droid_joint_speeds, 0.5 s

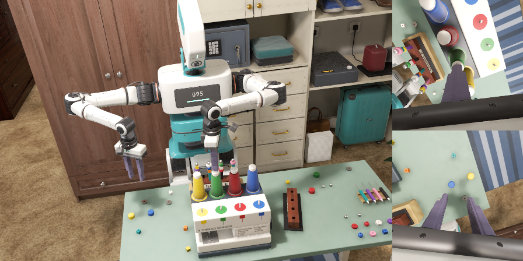R joints 121 75 -122 130 -85 84 -97, 336 -312 232, 0 0 -100, -50 -86 0, 44. L joints 104 13 -89 82 -77 96 -36, 470 19 330, 0 0 -100, 96 -26 0, 0. Torso joints 396. Base. Camera 1663 -105 1270, -84 5 -54, 11 99 -9

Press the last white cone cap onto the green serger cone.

[0.00, 0.00, 0.00, -0.01, 0.00, 0.00, 0.00, 0.66, -0.04, 0.01, -0.03, 0.02, -0.04, -0.04, 0.01, 0.99, 0.000, 0.000, 0.000, 0.000]
